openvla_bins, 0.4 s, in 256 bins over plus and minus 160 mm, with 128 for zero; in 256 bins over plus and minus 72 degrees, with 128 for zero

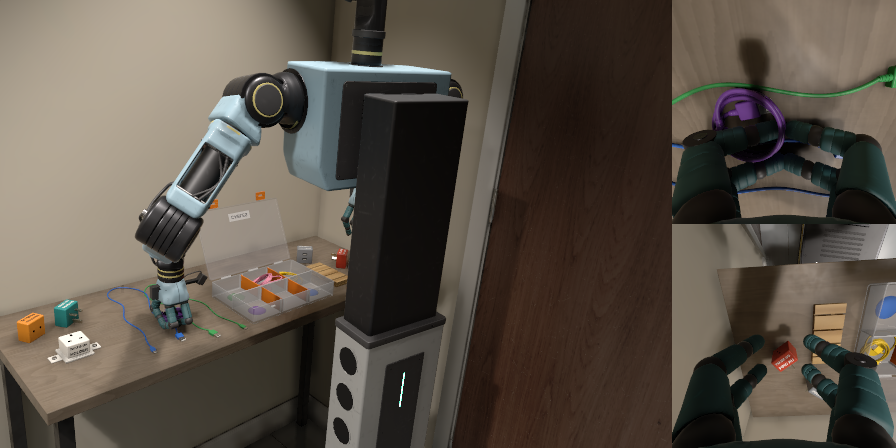R 72 21 1702, -8 94 32, -74 16 -65, 40, tips 19 -28 131, 19 28 131, -19 28 131, -19 -28 131. L -393 250 1367, -8 94 33, 65 30 -70, 0, tips 19 8 108, 19 -9 108, -19 -5 109, -19 5 109. Base. Camera 1465, 8 -94 -33

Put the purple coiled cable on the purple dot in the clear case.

128 128 128 128 128 128 91 128 128 128 128 128 128 128 128 128 128 128 128 128 125 127 128 128 128 0 128 128 128 128 128 128 128 128 128 128 128 128 128 128 128
